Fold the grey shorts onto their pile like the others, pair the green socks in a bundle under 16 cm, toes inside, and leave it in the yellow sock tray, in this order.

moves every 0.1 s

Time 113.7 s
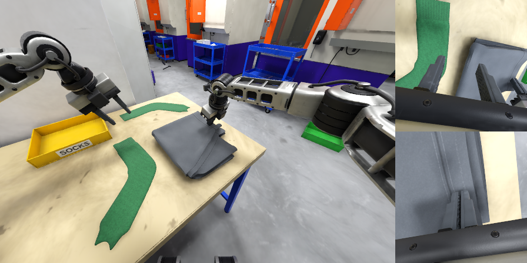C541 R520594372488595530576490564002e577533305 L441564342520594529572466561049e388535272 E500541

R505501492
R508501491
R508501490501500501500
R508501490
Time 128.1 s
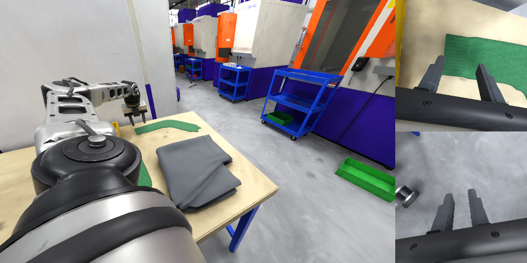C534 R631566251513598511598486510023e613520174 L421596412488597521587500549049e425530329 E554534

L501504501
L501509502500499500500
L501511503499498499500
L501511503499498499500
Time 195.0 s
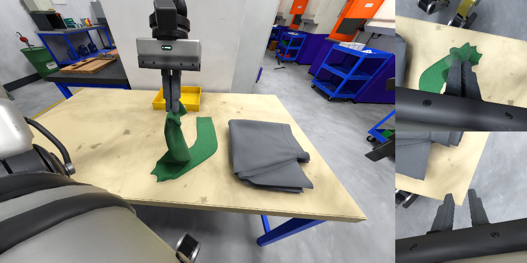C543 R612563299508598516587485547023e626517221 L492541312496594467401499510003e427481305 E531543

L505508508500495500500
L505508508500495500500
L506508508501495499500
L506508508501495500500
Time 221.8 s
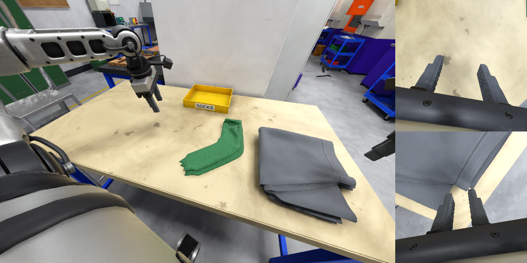C543 R612563300508598516587486547023e626517222 L468568361514597518500518402054e403514306 E531543

B500500549
B500500534
L501500500 B500500517
R501500499 L502500501 B506500504
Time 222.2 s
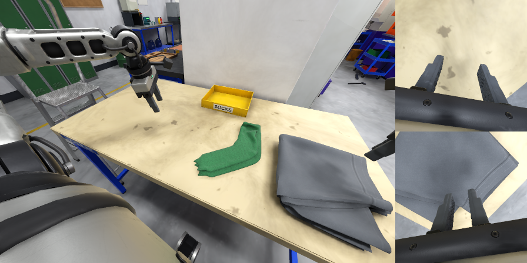C543 R612563300508598515587486547023e626517222 L468568361514597518500518402054e403514306 E531543

B520500499
B535500499
B543500500
B540500500
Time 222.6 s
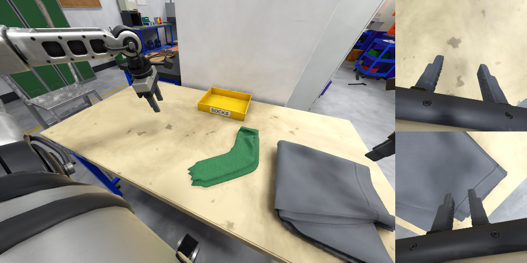C543 R612563299508598516587485547023e626517221 L468568361514597518500518402054e404513306 E531543

B527500500
hold
hold
hold
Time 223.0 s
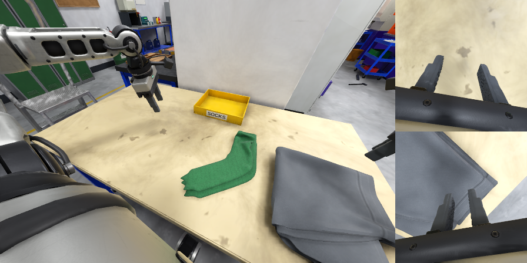C543 R612563299508598516587486547023e626517222 L468568361514597518500518402054e404513307 E531543

hold
hold
hold
hold
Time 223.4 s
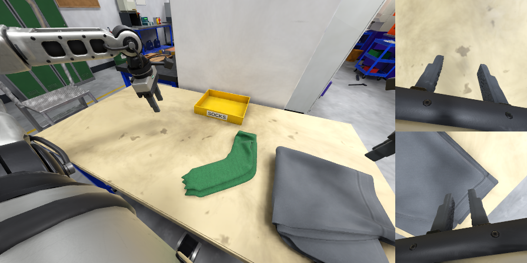C543 R612563299508598516587486547023e626517221 L468568361514597518500518402054e404513307 E531543

E488501
E463503
E437506
E424507
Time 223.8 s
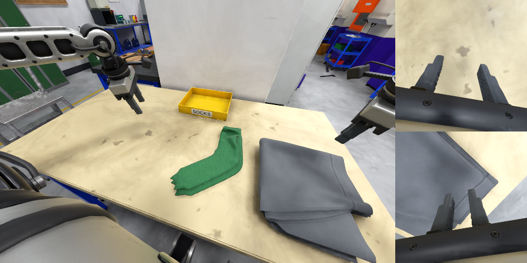C544 R599563316505598517578486561023e626516241 L447568353511597520517518403054e392513289 E522544

E435506
hold
hold
hold
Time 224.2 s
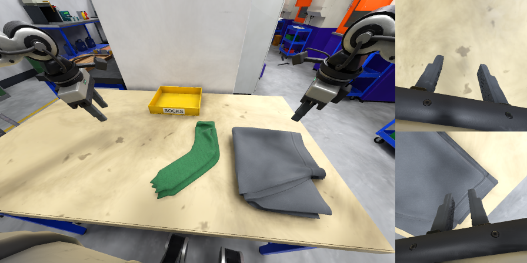C545 R582563331502598517566486574023e622516263 L426567341507597522534518408054e384513268 E512545

hold
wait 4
L500501499
L499502497
L498504496499500499500
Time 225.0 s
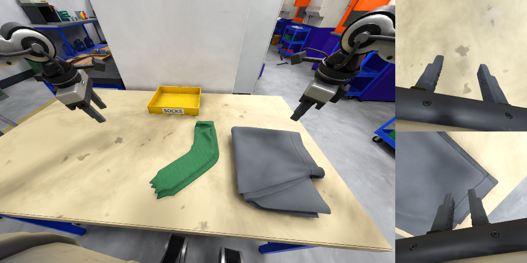C545 R582563332502598517566486574023e621516263 L425568340507597521534518408054e383513267 E511545

L498506494e498504496
L498507492498500498500e497505494
L499509490498500498500e496510494
L501512489497501497500e496514495
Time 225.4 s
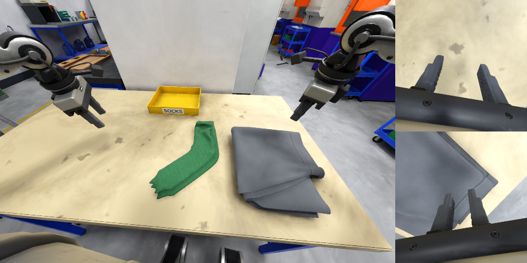C545 R582563332502598517566486574023e621516263 L424572336510598519534514407054e382517264 E511545

L504513488497502497500e496514494
L507514487497502496500e496517494
L511515486497503496500e496520495
L516516485497505495500e498521499
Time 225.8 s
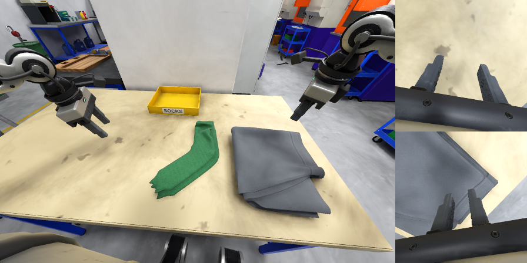C545 R582563332502598517566486574023e622516263 L428578330517598514531508405054e380524262 E511545

L520516486496507495500e499524501
L525515486496509495500e500525505
L530515485497510495500e502524506
L535513485498512495500e506525512
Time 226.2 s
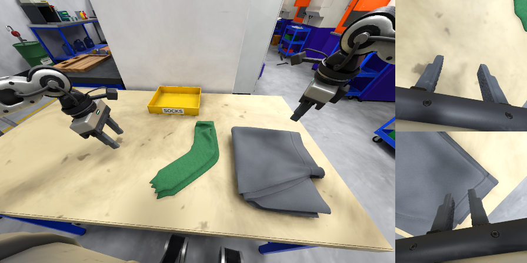C545 R582563332502598517566486574023e622516263 L440584324526596506518502402054e381535264 E511545

L538510485498514495500e507523514
L540507485498515496500e509521518
L541505484499516497500e512517522
L541503483500518498500e513513524
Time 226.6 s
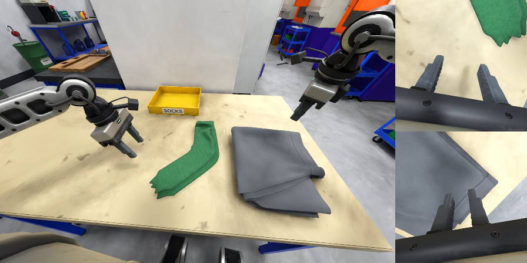C545 R582563332502598517566485574023e622516263 L455587318531595499498499400054e385544272 E511545

L539501482501519499500e514508525
L535500482502519500500e517505526
L532499482502520502500e517502527
L528498482503520503500e518499527
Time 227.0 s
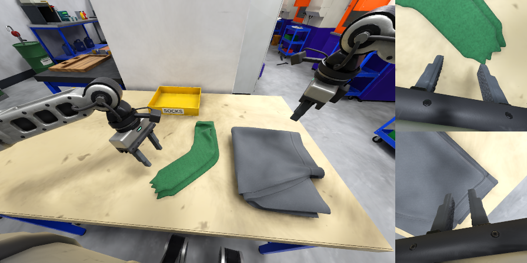C545 R582563332502598517566485574023e622516263 L471588311529596492469501405054e392547283 E511545

L523498483504519504500e517494525
L518498484504518505500e517491524
L514498485504517506500e518488523
L510499487505515507500e516488520
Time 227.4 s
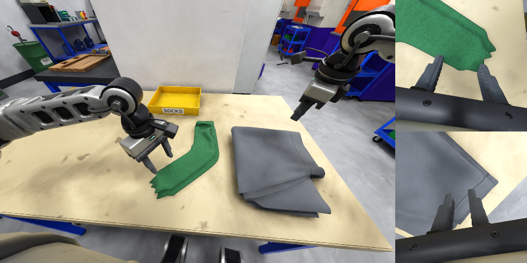C545 R582563332502598517566486574023e621516263 L480586303517598492441503419054e399543294 E511545

L506499489505514507500e514487517
L503499491504513506500e514486514
L501499493504511506500e512485512
L500500495504509506500e509488510
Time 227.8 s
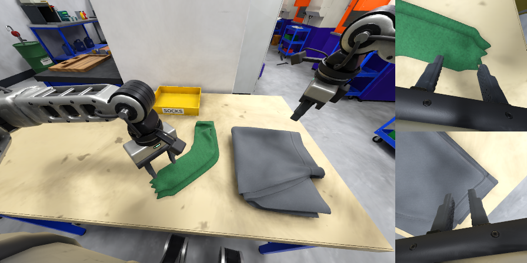C545 R582563332502598517566486574023e621516263 L481586299506600497427502431054e405537301 E511545

L499500496503507505500e510488508
L498500497502505504500e506490505
L499500498502504503500
L499500499
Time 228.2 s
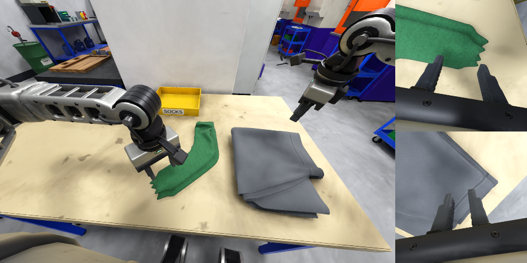C545 R582564332502598517566485574023e622516263 L481587298500600500422500437054e408534304 E511545

L500500499500501501500
hold
hold
hold
L500503501
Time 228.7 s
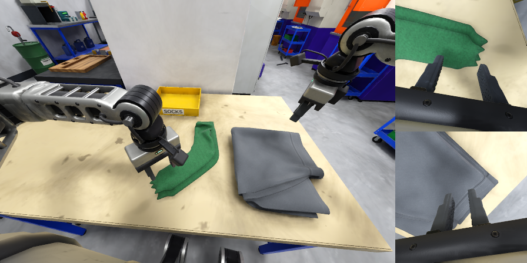C545 R582564332502598517566486574023e622516263 L481587298500600500422500437054e409534304 E511545

L500507501
L500512500
L500516500501500500497
L500519500
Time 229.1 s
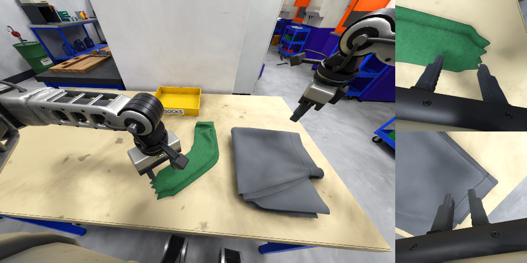C545 R582563332502598517566486574023e622516263 L481592298500600500422500437051e409536304 E511545

L500520500
L500520500
L500517500
L500513500e499504500
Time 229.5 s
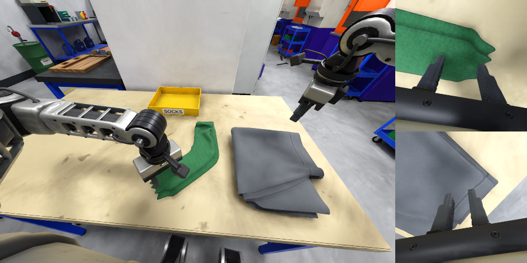C545 R582563332502598517566486574023e622516263 L481600298500600500422500437051e409541303 E511545

L500509500e500500501
hold
hold
hold
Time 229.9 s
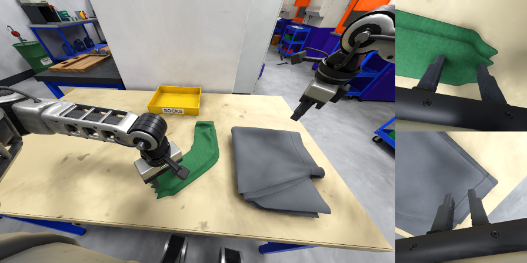C545 R582562332502598517566486574023e621516263 L481602298500600501422500437051e409540303 E511545

hold
L500501500
L500503500
L500504500
L500503500
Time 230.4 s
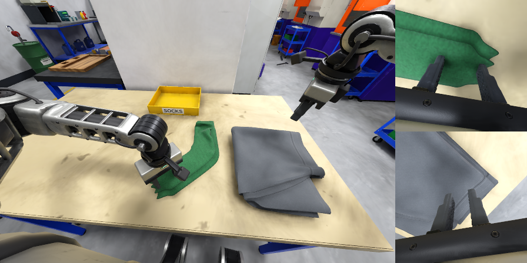C545 R582563332502598517566486574023e621516263 L481603298500600501422500437051e409540303 E511545

L500503500
L500503500500500500497
L500503500500500500496
L500502500500500500508
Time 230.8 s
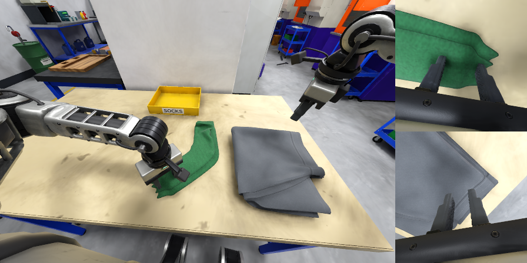C545 R582563332502598517566486574023e621516263 L481604298500600501422500437047e409541303 E511545

L500502500
L500503500
hold
L500503500
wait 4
L500503500500500500495
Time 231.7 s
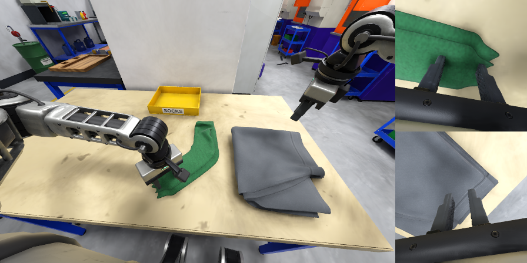C545 R582563332502598517566486574023e621516263 L481604298500600501422500437047e409541303 E511545

L501503500
L501503501499500500495
L502503501
L502503502500500500495
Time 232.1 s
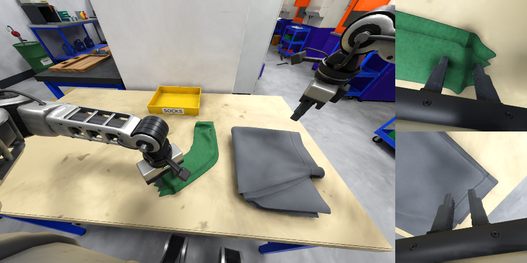C545 R582563332502598517566485574023e621516263 L481604299500600500422500437039e410541304 E511545

L502503502
L502503502500500500495
L502503502
L502503502500500500495
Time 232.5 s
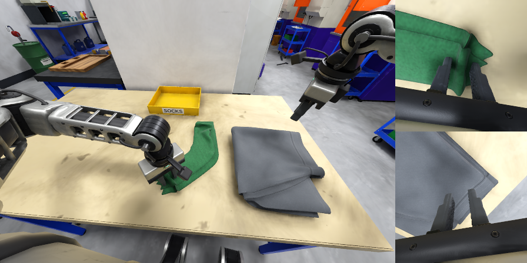C545 R582563332502598517566485574023e621516263 L482604300501600501422501438025e410541304 E511545

L502504502
L502503502499500501495
hold
L501504501500500500494
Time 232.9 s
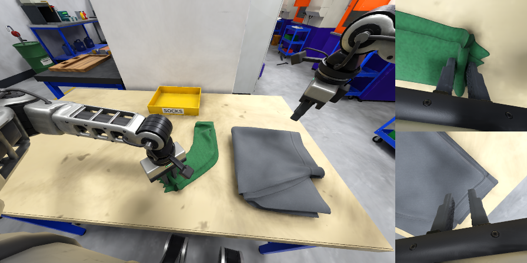C545 R582563332502598517566486574023e621516263 L483604300500600500422500438014e412541305 E511545

L502503502
L502503502500500500496
L502504502
L502503501500499500496
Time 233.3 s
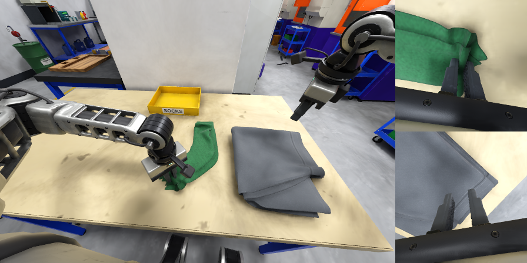C545 R582563332502598517566485574023e621516263 L484604301500600501422501438011e412541305 E511545

L502503502
L502504502
hold
L501503501
hold
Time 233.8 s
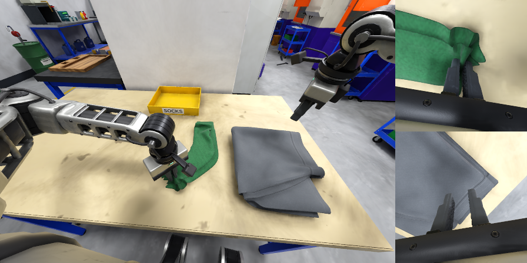C545 R582563332502598517566485574023e622516263 L485604302500600501422501437007e413541306 E511545

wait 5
L500504500
hold
hold
L500500500
L501499500
L501497500
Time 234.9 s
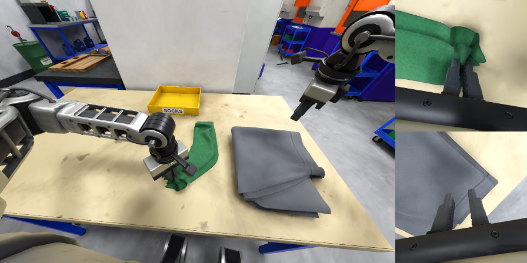C545 R582563332502598517566486574023e621516263 L485603301500600501422501437007e413541306 E511545

L501494501499500500500
L502491502
L503490502
L503490502500500501500
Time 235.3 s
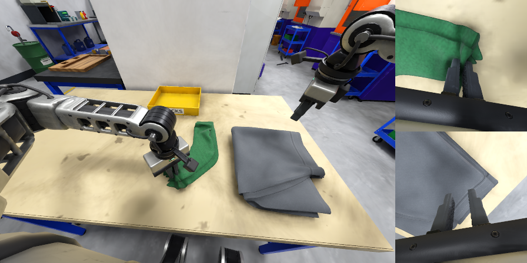C545 R582562332502598517566486574023e621516263 L486600302500600500422500437007e414540306 E511545

L503490503
L504490504499500501500
L504491503498500502500
L505492503
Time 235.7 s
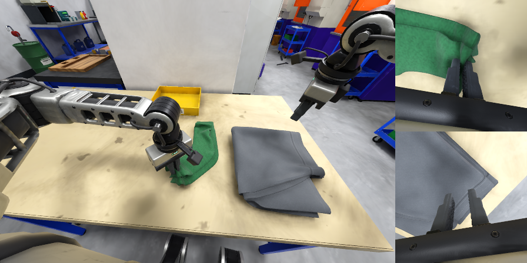C545 R582562332502598517566486574023e622516263 L487596303498600498422498437007e416538308 E511545

L506491504499500502500
L506492505498500502500
L507493506498500502500
L507495506498500502500
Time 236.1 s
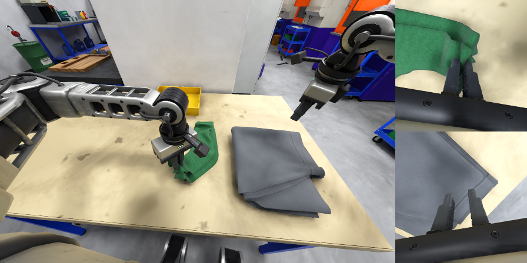C545 R582563332502598517566486574023e622516263 L490592306495600496422493437006e420536310 E511545

L507496506499500502500
L507497505498500503500
L507497506497500504500
L507498506497500504500
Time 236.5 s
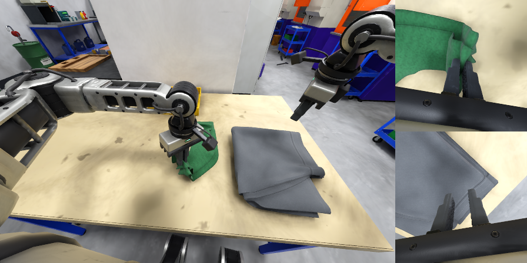C545 R582563332502598517566486574023e621516263 L493591308490599492423487438006e426535313 E511545

L508498506497500503500
L508498506497500504500
L508499506497500504500
L508500505497500504500
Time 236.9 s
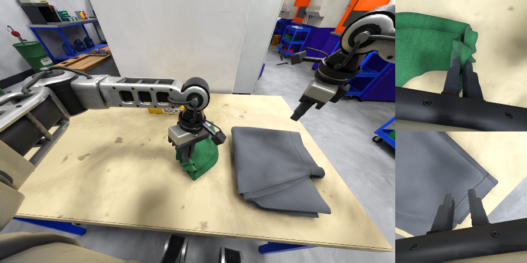C545 R582563332502598517566486574023e621516263 L497590311485598487424480439006e432535315 E511545

L508500506498500504500
L508501506498500503500
L507502506497500503500
L507504506497500503500
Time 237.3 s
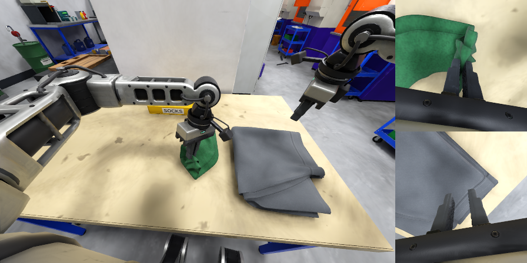C545 R582563332502598517566485574023e622516263 L500591314480596483425474439006e439535316 E511545

L507505506497500504500
L507505505497500504500e515499502
L507506505498500503500e515495502
L507506505498500503500e516493502
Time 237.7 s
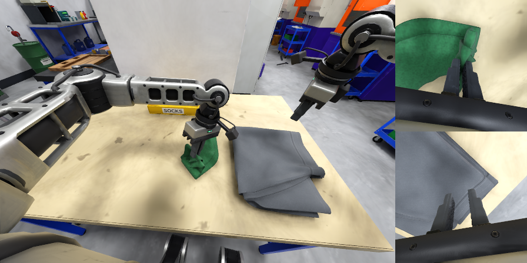C545 R582562332502598517566486574023e621516263 L503593316475595480426467441006e445534317 E511545

L506506505498500503500e514495501
L506506505498500503500
L505506505498500503500
L505508504498500503500
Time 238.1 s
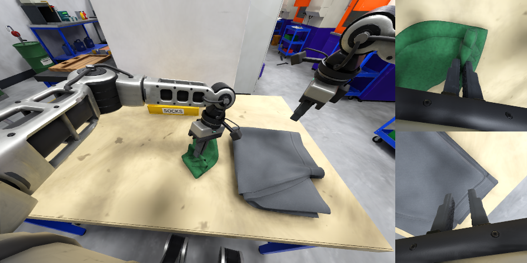C545 R582563332502598517566485574023e622516263 L505596318471593477428462442006e451534318 E511545

L505508504498500502500
L504508503498500502500
L504507503
L503505502499500501500
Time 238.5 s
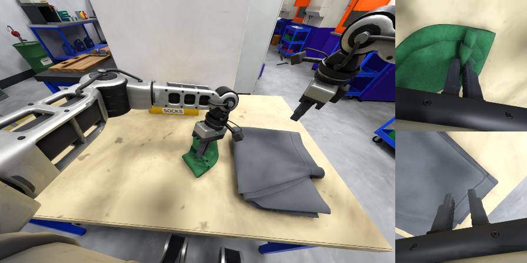C545 R582563332502598517566486574023e621516263 L508599319468591474429459443006e456536317 E511545

L502504502499500501500
hold
hold
hold
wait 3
